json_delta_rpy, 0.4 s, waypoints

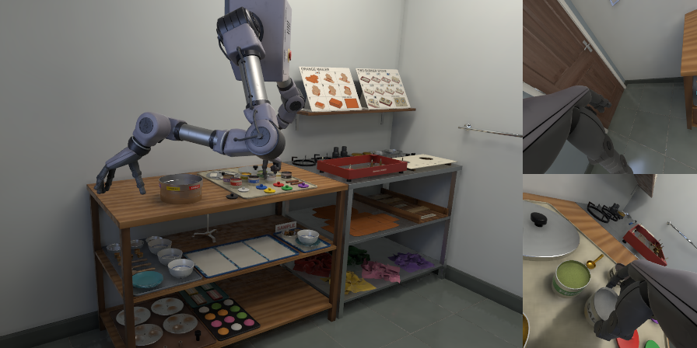R 31 -677 44, -1 -1 -100, -67 -74 2, 36, tips 15 12 124, 24 81 126, 5 44 74, -11 40 66, -27 38 60. L 353 346 232, 0 0 -100, -100 0 0, 96, tips 15 12 123, 26 -105 124, 5 -106 125, -16 -106 122, -40 -102 103. Base. Camera -212 1495 593, 13 -96 -24, -99 -14 3

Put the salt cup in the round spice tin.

{"right": {"position": {"x": 0.8, "y": 0.9, "z": 11.8}, "rotation": {"roll": 0.0, "pitch": 0.0, "yaw": 1.0}, "grip": 0.19, "thumb": {"thumb_x": 1.5, "thumb_y": 15.8, "thumb_z": -2.0}, "index": {"index_x": -1.1, "index_y": -15.3, "index_z": -2.6}, "middle": {"middle_x": 0.0, "middle_y": 0.1, "middle_z": -4.8}, "ring": {"ring_x": 0.0, "ring_y": 0.1, "ring_z": -4.3}, "little": {"little_x": 0.0, "little_y": 0.0, "little_z": -3.5}}, "left": {"position": {"x": -0.1, "y": 0.1, "z": -0.1}}, "base": {"forward": 0.0, "left": 0.1, "turn_left": 0.0}}
